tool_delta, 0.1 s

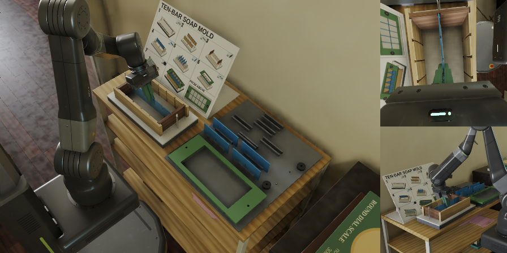R -155 1029 966, 24 94 -25, -72 0 -69, 2. Base. Camera 1824, 0 78 63, 100 0 0

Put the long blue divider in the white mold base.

R500500501500500500516
